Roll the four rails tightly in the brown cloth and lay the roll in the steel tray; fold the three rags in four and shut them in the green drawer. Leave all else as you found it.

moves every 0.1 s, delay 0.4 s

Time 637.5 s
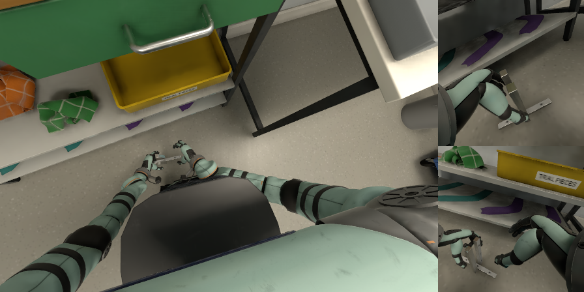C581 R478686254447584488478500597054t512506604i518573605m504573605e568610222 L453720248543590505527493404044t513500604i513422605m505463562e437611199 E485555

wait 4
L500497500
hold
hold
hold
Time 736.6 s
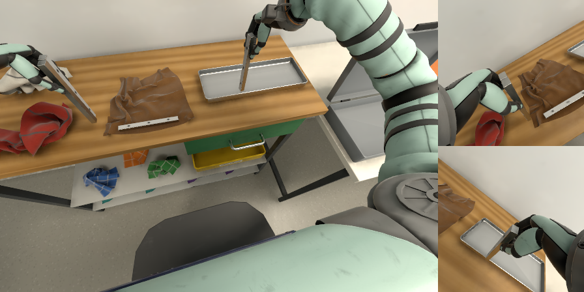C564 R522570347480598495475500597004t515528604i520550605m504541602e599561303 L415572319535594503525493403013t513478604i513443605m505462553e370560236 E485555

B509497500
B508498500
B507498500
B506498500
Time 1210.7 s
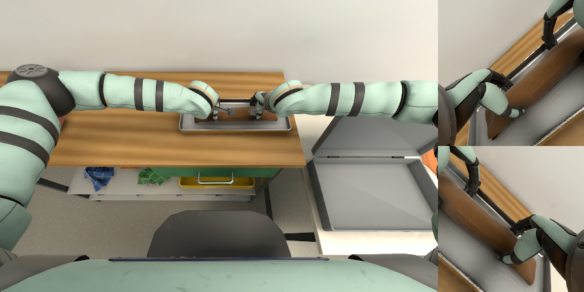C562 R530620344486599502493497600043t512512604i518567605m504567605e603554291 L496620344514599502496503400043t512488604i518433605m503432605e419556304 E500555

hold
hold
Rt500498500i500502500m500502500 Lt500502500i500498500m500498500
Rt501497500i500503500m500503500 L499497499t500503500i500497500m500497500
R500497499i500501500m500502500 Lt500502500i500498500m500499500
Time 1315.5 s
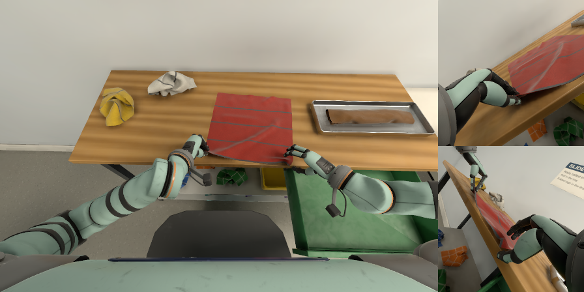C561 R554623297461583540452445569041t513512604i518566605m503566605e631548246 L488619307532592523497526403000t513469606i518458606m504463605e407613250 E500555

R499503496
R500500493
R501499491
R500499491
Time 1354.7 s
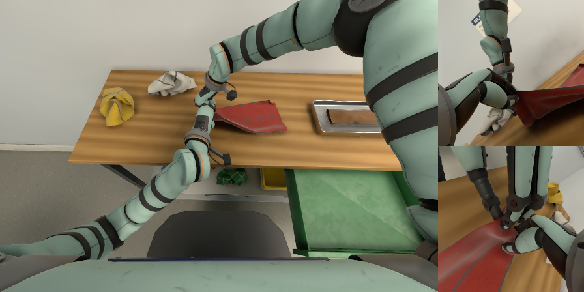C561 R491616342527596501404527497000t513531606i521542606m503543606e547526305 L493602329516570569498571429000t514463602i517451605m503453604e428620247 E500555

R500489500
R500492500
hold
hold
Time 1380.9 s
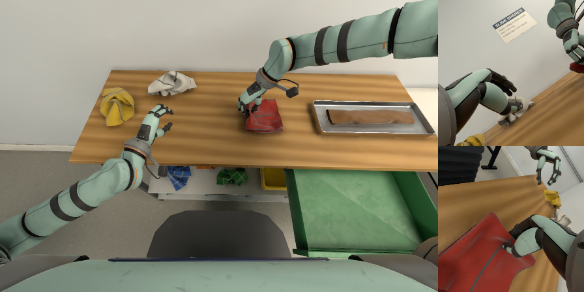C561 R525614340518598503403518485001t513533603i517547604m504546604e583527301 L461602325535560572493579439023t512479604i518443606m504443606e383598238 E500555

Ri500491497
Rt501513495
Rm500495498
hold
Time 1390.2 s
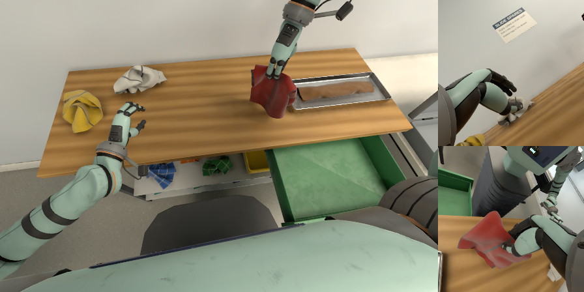C564 R540581338513599511440517422001t514533603i518546605m504546605e591510302 L445602318522560577503579438023t512479604i518443606m504443606e383597219 E490558

R517496496500482497500
R516496496500482497500
R516496496500483497500
R517496497500483497500
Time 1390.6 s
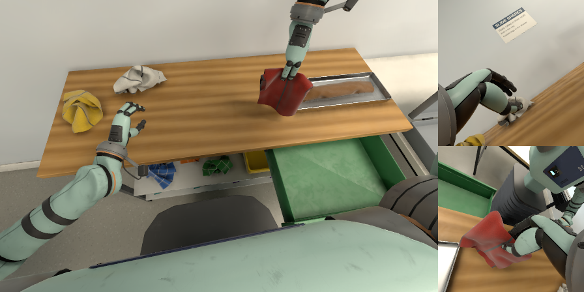C564 R547580338513598516465519408001t514533603i518546605m504546605e591508301 L445602318522560577503579438023t512479604i518443606m504443606e382597219 E490558

R517496496500482497500
R516496496501482497500
R516496496501482497500e506499495
R517496496500482497500
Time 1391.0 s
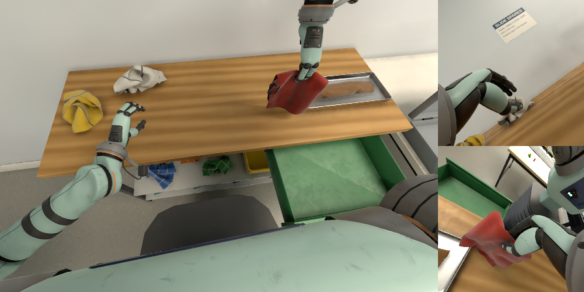C564 R555579336511597519492520402001t514533603i518546605m504546605e591506299 L445602318522560577503579438023t512479604i518443606m504443606e382597219 E490558

R519497496500484498500
R528498495500491498500e518504488
R539499493e529512483
R545500492e530513480
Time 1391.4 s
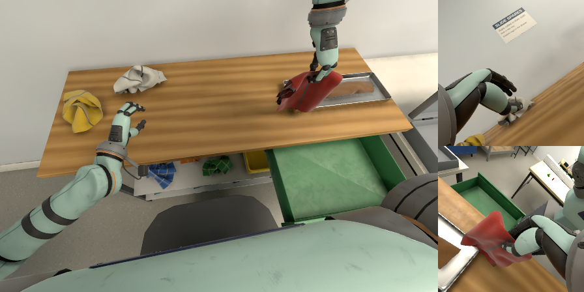C564 R562578335509597523520521404001t514533603i518546605m504546605e594504296 L445602318522560577503579438023t512479604i518443606m504443606e382597219 E490558

R545500492500501500500e527511478
R544500491e524512478
R544499491500501499500e523514478
R544499492500502499500
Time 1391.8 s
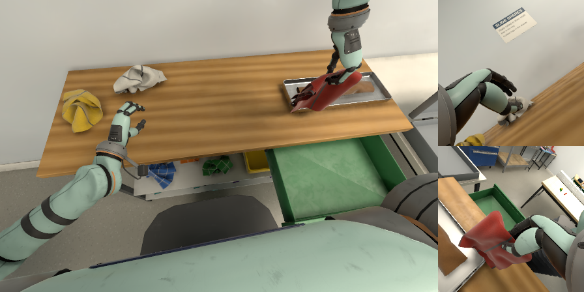C564 R575577333508597524534520408001t514533603i518546605m504545605e602506290 L445602318522560577503579438023t512479604i518443606m504443606e383597219 E490558

R544499492
R544500492
R542500491501502499500
R532502486501509499500
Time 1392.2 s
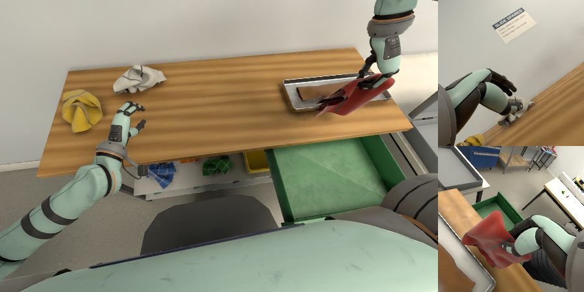C564 R594578330508597524534520408001t514533603i518546605m504545605e614512280 L445601318522560577503579438023t512479604i518443606m504443606e382597219 E490558

R521505481500515499500
R516506479500517499500
R515505479500518499500
R515505479500518500500
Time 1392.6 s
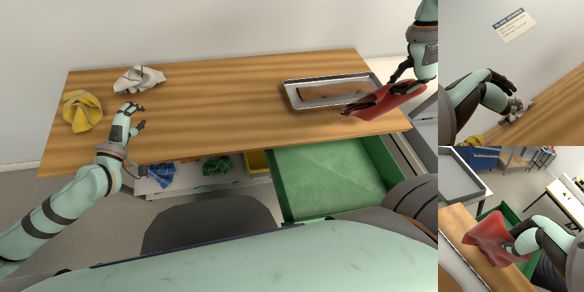C564 R615579326508597524530521407001t514533603i518546605m504545605e621517268 L445602318522560577503579438023t512479604i518443606m504443606e382597219 E490558

R515506479500517500500
R516506479500517500500
R515506479500517500500
R515506479500517500500
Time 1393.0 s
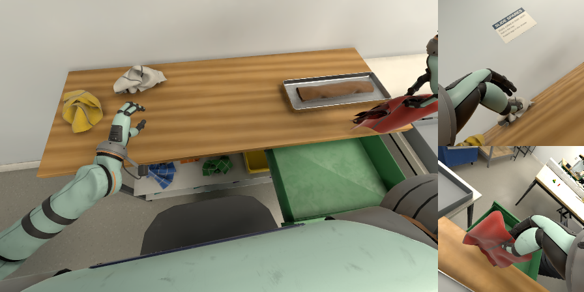C564 R622582318514597522508521402001t514533603i518546605m504545605e624520263 L445602318522560577503579438023t512479604i518443606m504443606e382597219 E490558

R515505479499518500500
R515505479499518500500e502502486
R514507480500517499500
R510511485500517499500
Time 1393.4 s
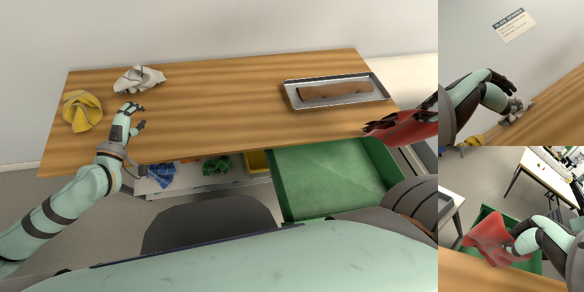C564 R629585309519597517482521404001t514533603i518546605m504545605e627523255 L445602318522560577503579438023t512479604i518443606m504443606e382597219 E490558

R505515491500517500500
R503517493500517500500e500499501
R502518493500517500500e499497501
R502517492501517500500e499496501 L499499499
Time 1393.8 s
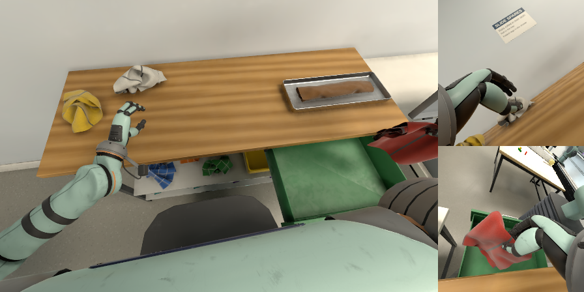C564 R636589300523597511457520412001t514533603i518546605m504546605e628525248 L445602318522560577503579438023t512479604i518443606m504443606e382597219 E490558

R502517492501517500500
R503517492500518500500
R503518492500518500500
R503518493501517500500e499498504
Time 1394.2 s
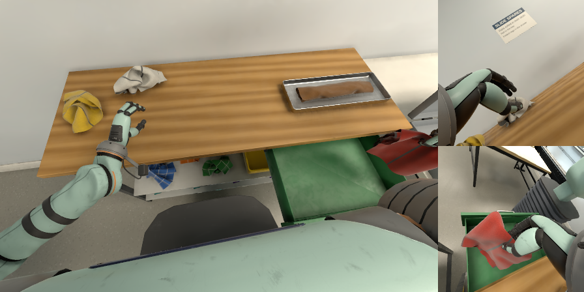C564 R638597297525597504435520426001t514533603i518546605m504546605e628525248 L445602319522560577503579438023t512479604i518443606m504443606e382597219 E490558

R503517493501517500500e499497506
R503517493501517500500e499498506
R503516493501516500500e499499506
R502509495501509500500
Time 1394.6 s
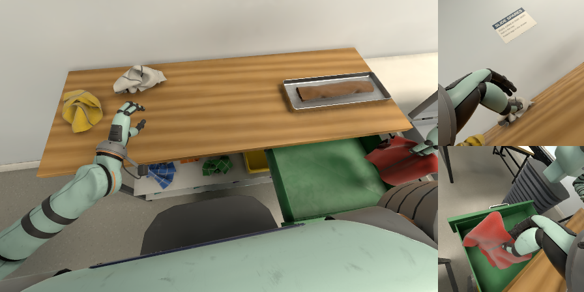C564 R640606294525597497418520447001t513533603i518546605m504546605e628525249 L445602319522560577503579438023t512479604i518443606m504443606e382597219 E490558

R500501497500503500500
hold
hold
hold
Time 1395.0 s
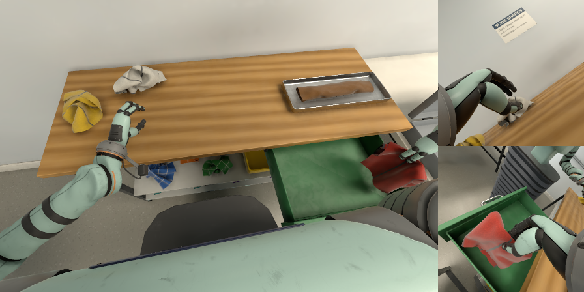C564 R641614291524597491407520470001t513533603i518546605m504546605e627524252 L445602319522560577503579438023t512479604i518443606m504443606e382597219 E490558

hold
R498498499
R497498499
hold
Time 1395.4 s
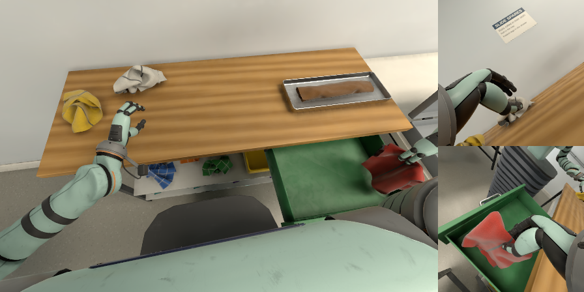C564 R641615290524597490406520472001t513533603i518546605m504546605e627524252 L445602319522560577503579438023t512479604i518443606m504443606e382597219 E490558

R499498499501500500500
hold
hold
hold
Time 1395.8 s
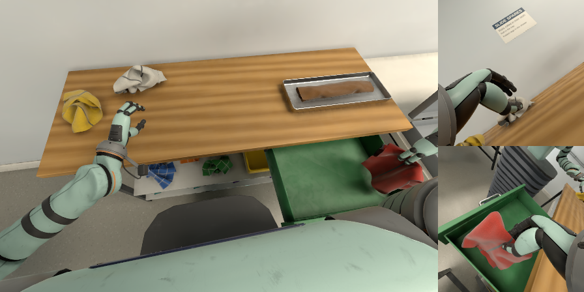C564 R641615290524597491406520472001t513533603i518546605m504546605e627524252 L445602319522560577503579438023t512479604i518443606m504443606e382597219 E490558

hold
hold
hold
hold
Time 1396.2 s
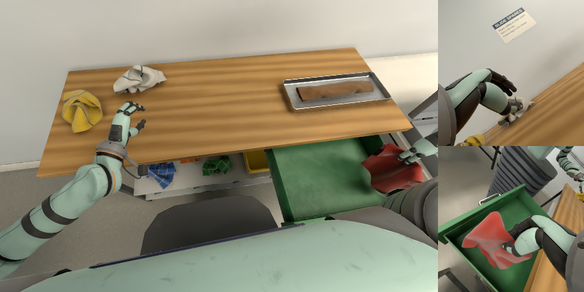C564 R641615290524597491406520472001t513533603i518546605m504546605e627524252 L445602319522560577503579438023t512479604i518443606m504443606e382597219 E490558

hold
hold
hold
hold
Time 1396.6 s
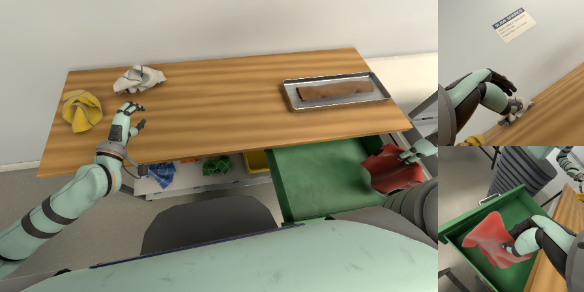C564 R641615290524597491406520472001t513533603i518546605m504546605e627524252 L445602319522560577503579438023t512479604i518443606m504443606e382597219 E490558

hold
hold
hold
R499499499499492498500
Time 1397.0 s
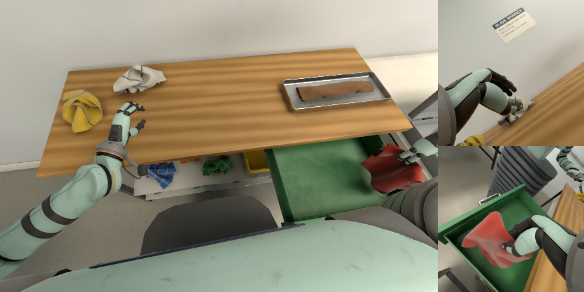C564 R641615290524597491406520472001t513533603i518546605m504546605e627524252 L445602319522560577503579438023t512479604i518443606m504443606e382597219 E490558

R499500499498484497500
R498501499497481497500
R498501499497481496500
R499501499497481496500
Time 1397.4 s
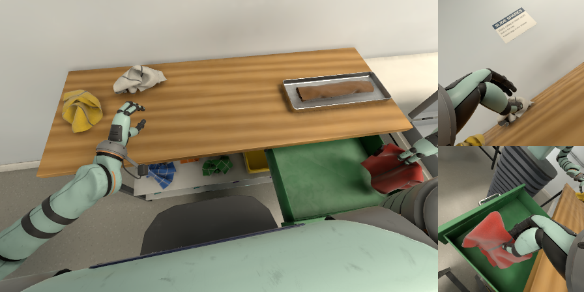C564 R641615290524597491407521471001t513533603i518546605m504546605e627524252 L445602319522560577503579438023t512479604i518443606m504443606e382597219 E490558

R499501498498481497500
R498501498498481497500
R498500499497482496500
R499500499497482496500
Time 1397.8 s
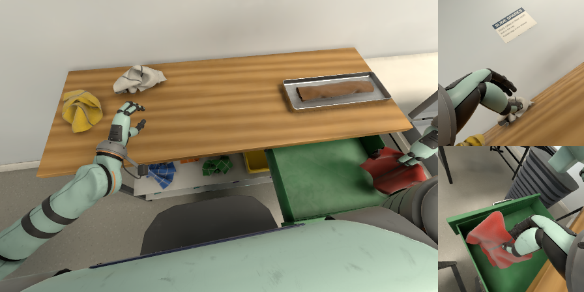C564 R641616290532595496422524442001t514533603i518546605m504546605e627524255 L445602319522560577503579438023t512479604i518443606m504443606e382597219 E490558

R499501498497481497500
R499501498498481497500
R499501499498481496500
R499501498497482496500
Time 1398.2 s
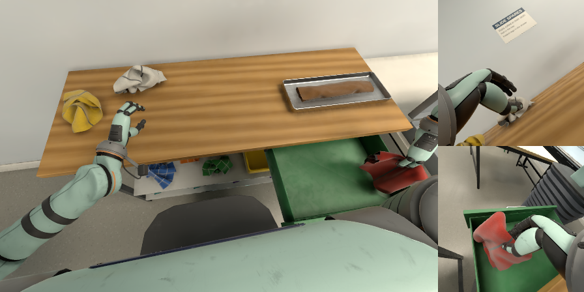C564 R641617290537593502443524421001t514533603i518546605m504546605e627524256 L445602318522560577503579438023t512479604i518443606m504443606e382597219 E490558

R499501498497482497500
R499501498498481497500
R499501498498481496500
R499500498498482496500
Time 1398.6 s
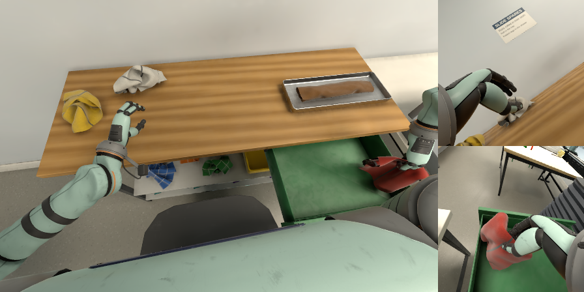C564 R641618290540591509466523409001t514533604i518546605m504546605e627524257 L445602318522560577503579438023t512479604i518443606m504443606e382597219 E490558

R499500499497482497500
R500501499497482497500
R500501498498481496500
R499501498498481496500
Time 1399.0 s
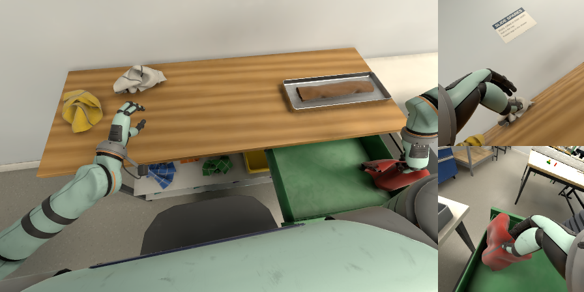C564 R641619290541590517495521402001t514533604i518546605m504546605e627524257 L445602318522560577503579438023t512479604i518443606m504443606e382597219 E490558

R498502498498483497500
R492506497498490498500
R485511496
R482513497500499500500
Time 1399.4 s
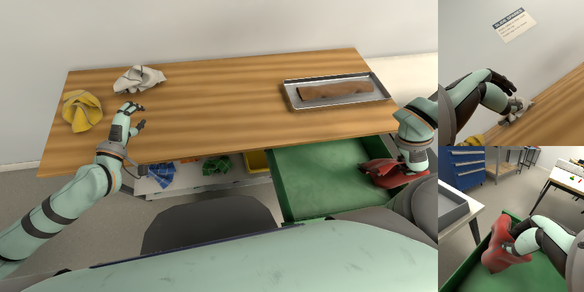C564 R641621290539589525524516404001t514533604i518546605m504545605e627524256 L445602318522560577503579438023t512479604i518443606m504443606e382597219 E490558

R482513497
R483513497
R484514496
R485515496
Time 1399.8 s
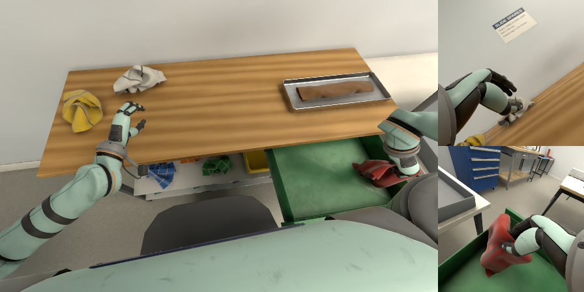C564 R636625290538588528536513408001t514533604i518546605m504545605e627526259 L445602319522560577503579438023t512479604i518443606m504443606e382597219 E490558

R485515497
R485515497
R485514497
R486513497
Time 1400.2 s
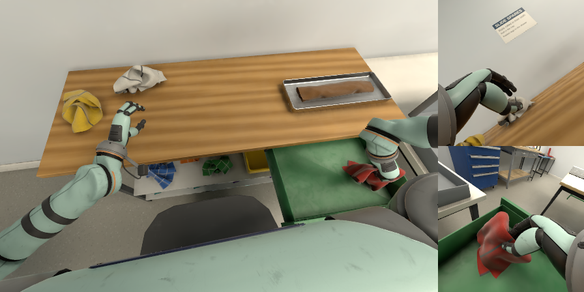C564 R629632289538588528537513408001t514533604i518546605m504545605e626529267 L445602318522560577503579438023t512479604i518443606m504443606e382597219 E490558

R487513497
R488513498
R488513498
R488512497
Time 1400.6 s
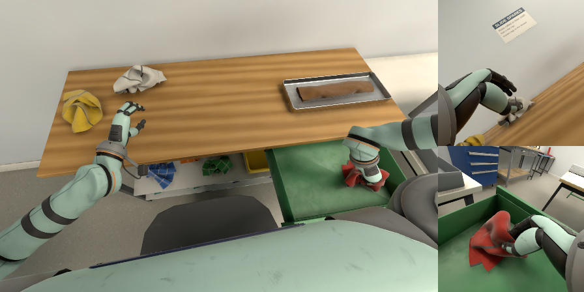C564 R623639288538588528537513408001t514533604i518546605m504545605e623535274 L445602318522560577503579438023t512479604i518443606m504443606e382597219 E490558

R488512497
R487511497
R488509498
R492505498
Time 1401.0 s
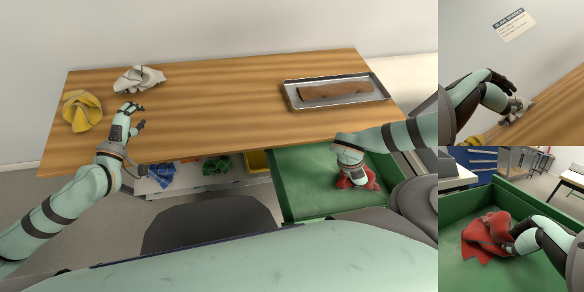C564 R617645287538588528537513408001t514533604i518546605m504545605e621541280 L445602318522560577503579438023t512479604i518443606m504443606e382597219 E490558

Re496502505
hold
hold
hold
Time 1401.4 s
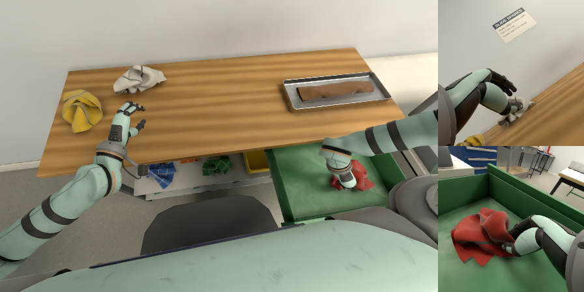C564 R613650286538588528537513408001t514533604i518546605m504545605e618547285 L445602318522560577503579438023t512479604i518443606m504443606e382597219 E490558

hold
R501499500
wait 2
R500499499
hold
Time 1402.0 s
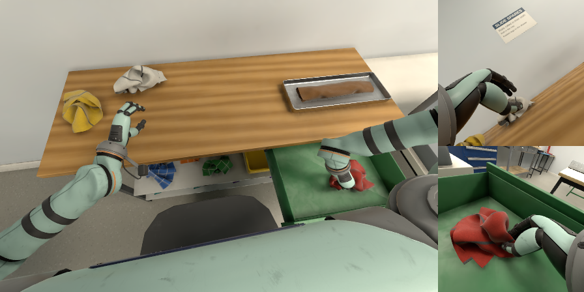C564 R612651286538588528537513408001t514533604i518546605m504545605e618547286 L445602318522560577503579438023t512479604i518443606m504443606e382597219 E490558

hold
R504489500501505501500
R509478501502510502500
R511475501503511503500
R511475500502511503500
R510475501502511502500
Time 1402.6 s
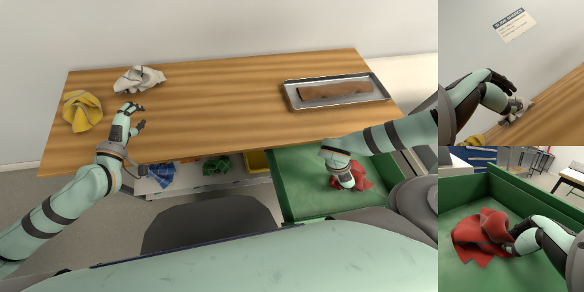C564 R613650286538588528536513408001t514533604i518546605m504545605e618547286 L445602318522560577503579438023t512479604i518443606m504443606e382597219 E490558

R510476501502511502500
R510478501503513503500
R510480501503515504500
R510481501503516504500
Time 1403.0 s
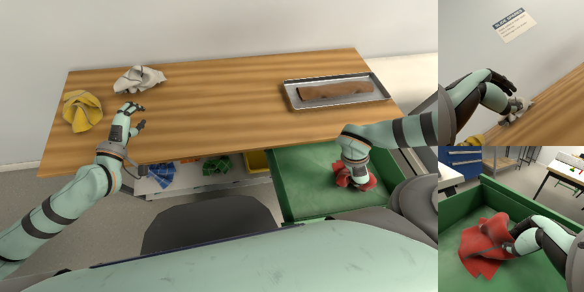C564 R617640287539589524519518403001t514533604i518546605m504545605e622537277 L445602318522560577503579438023t512479604i518443606m504443606e382597219 E490558

R510482502504517504500
R509482501504517504500
R509482501503516504500
R510482501503516504500
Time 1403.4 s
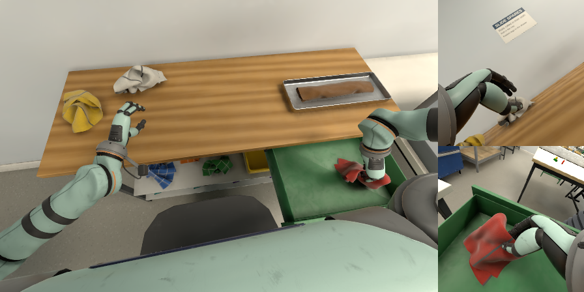C564 R622631288538590520498523403001t514533603i518546605m504545605e626530267 L445602319522560577503579438023t512479604i518443606m504443606e382597219 E490558

R509482501503517503500
R508487501503517503500
R508492501504517504500
R508494500504517504500
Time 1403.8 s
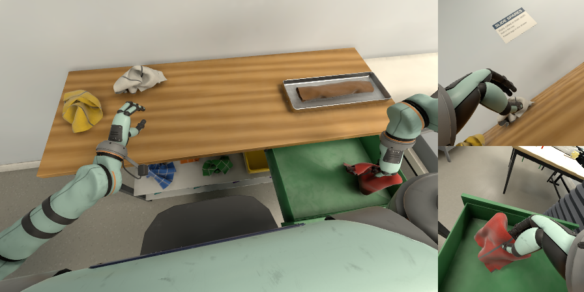C564 R627622288537592515468527409001t514533603i518546605m504545605e627524257 L445602319522560577503579438023t512479604i518443606m504443606e382597219 E490558

R507495500503517504500
R507495500503517504500
R507494500504517504500
R507494500504517504500
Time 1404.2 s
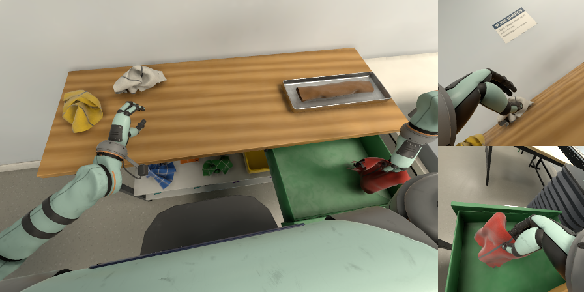C564 R630619289535593510444529422001t513533603i518546605m504546605e627522252 L445602319522560577503579438023t512479604i518443606m504443606e382597219 E490558

R507494500504517504500
R507494500504517504500
R507494500504517505500e501502492
R507494500504517505500
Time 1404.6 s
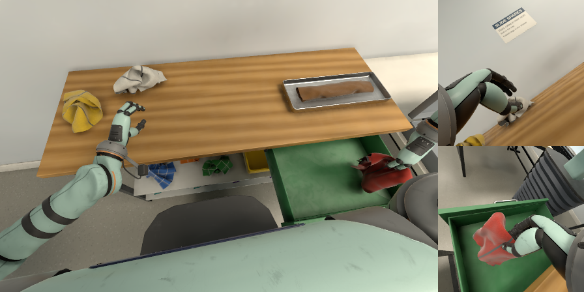C564 R633617289531595506426529439001t513533603i518546605m504546605e627521250 L445602319522560577503579438023t512479604i518443606m504443606e382597219 E490558

R507494500504517504500
R507494500503517504500
R506494500503515504500
R503496500502509502500
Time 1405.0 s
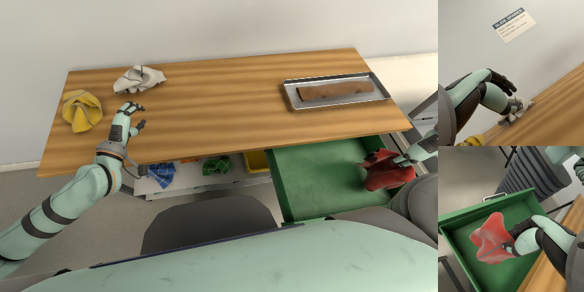C564 R636615290526596504411526462001t513533603i518546605m504546605e627521247 L445602319522560577503579438023t512479604i518443606m504443606e382597219 E490558

R501498499501503500500
R500498499
hold
hold
